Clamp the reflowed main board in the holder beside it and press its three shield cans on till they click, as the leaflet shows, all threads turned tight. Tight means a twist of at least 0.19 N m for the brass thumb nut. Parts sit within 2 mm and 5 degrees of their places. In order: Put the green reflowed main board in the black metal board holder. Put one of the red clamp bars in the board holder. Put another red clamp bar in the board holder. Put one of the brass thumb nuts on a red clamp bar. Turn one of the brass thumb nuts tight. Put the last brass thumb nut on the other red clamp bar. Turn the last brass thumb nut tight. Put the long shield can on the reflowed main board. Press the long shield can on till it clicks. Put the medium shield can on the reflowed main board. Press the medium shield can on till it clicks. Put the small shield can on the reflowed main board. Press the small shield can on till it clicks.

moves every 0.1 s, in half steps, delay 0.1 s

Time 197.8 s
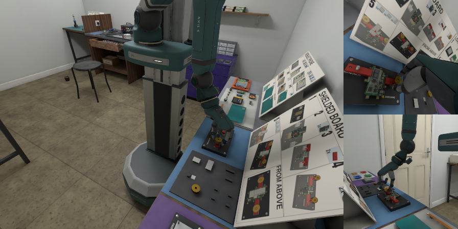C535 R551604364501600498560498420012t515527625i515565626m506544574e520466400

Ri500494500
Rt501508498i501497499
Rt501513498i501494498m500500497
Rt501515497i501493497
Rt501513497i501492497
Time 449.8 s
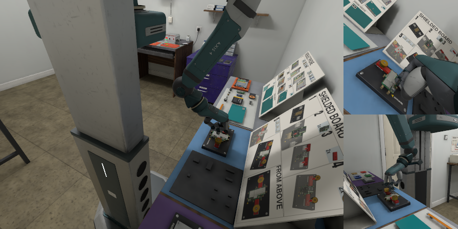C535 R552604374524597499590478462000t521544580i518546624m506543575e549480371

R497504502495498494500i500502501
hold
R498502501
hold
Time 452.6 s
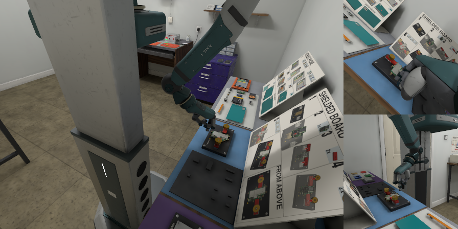C535 R541605380518598501592484463000t521544580i520554627m506543575e549483373

hold
Ri500503501
Rt500500507i500511502
Rt498493527i499527503
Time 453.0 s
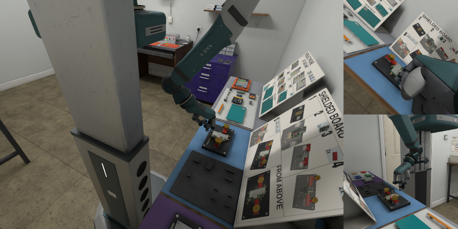C535 R541605380518598501592484463000t521544581i520554627m506543575e549483373

Rt496470542i497539501
Rt495447535i496540498
hold
Rt498470501i498519495
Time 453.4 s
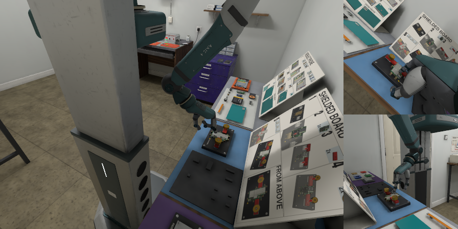C535 R541605380518598501592484463055t516500626i516595627m506543575e549483373

Rt499488498
hold
hold
Rt500499500
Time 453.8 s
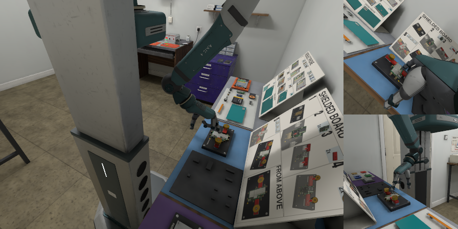C535 R541605380518598501592484463070t515488623i515603625m506543575e549483373

R500504500
R503508498
R506510498
R506510498
hold
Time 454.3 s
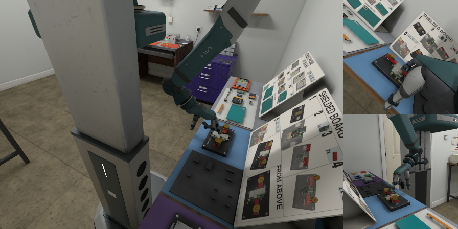C535 R541606380518598501592484463071t515488623i515603625m506543575e549484372

R500502500
hold
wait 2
R498504501
R498506501
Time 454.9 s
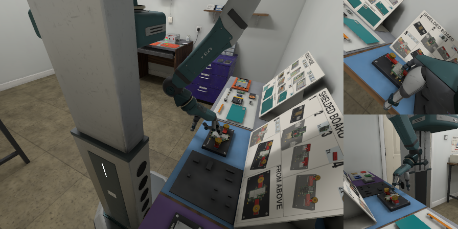C535 R542607379518598501592484463070t515488623i515603625m506543575e549484372

R498506501
R500506503
R500504503
R500502500
